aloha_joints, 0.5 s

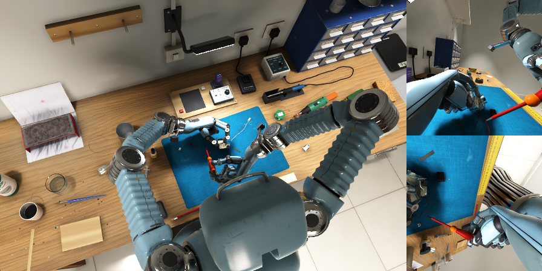R joints 118 79 -147 135 11 23 -78, 328 -57 147, 49 87 -7, -62 29 -72, 15, tips 16 72 126, 25 103 127, 7 103 127, -10 65 57, -22 62 51. L joints 81 25 -107 57 13 59 105, 444 -137 52, -72 -28 -63, -19 96 -21, 16, tips 14 -73 127, 27 -104 127, 8 -107 127, -9 -64 58, -22 -62 51. Torso joints 327. Camera 100 156 1187, 32 -19 -93, -34 -94 8
[1.415, 0.436, -1.869, 0.988, 0.222, 1.030, 1.838, 0.15, 0.014, -0.073, 0.127, 0.027, -0.104, 0.127, 0.008, -0.107, 0.127, -0.009, -0.064, 0.058, -0.022, -0.062, 0.051, 2.062, 1.377, -2.561, 2.364, 0.192, 0.407, -1.361, 0.14, 0.016, 0.072, 0.126, 0.025, 0.103, 0.127, 0.007, 0.103, 0.127, -0.010, 0.065, 0.057, -0.022, 0.062, 0.051, 0.327]

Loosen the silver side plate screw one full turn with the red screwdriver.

[1.416, 0.439, -1.872, 0.996, 0.219, 1.020, 1.836, 0.01, 0.017, -0.088, 0.121, 0.025, -0.094, 0.125, 0.007, -0.095, 0.125, -0.010, -0.064, 0.058, -0.021, -0.062, 0.051, 2.246, 1.392, -2.555, 2.255, -0.353, 0.779, -0.820, 0.00, 0.018, 0.085, 0.121, 0.023, 0.093, 0.124, 0.006, 0.095, 0.124, -0.010, 0.065, 0.057, -0.021, 0.062, 0.051, 0.327]
